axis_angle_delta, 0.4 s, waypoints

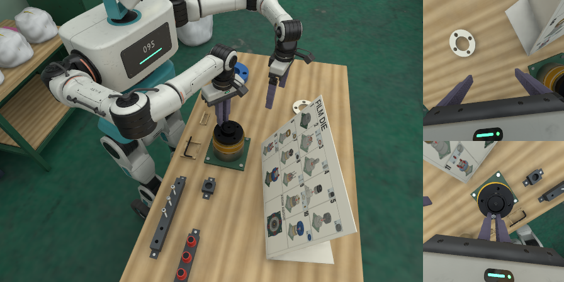R 391 49 135, 0 1 -100, -42 -91 0, 12. L 480 281 128, 0 0 -100, 10 -100 0, 124. Base. Camera 734 -472 824, -37 49 -79, 82 58 -3

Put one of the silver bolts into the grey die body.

right position: -0.1 -0.1 -0.1; rotation: -0.29 0.96 0.07 0.1; gripper: 2.8
left position: 0.0 0.0 0.0
base: 0.0 0.0 0.0
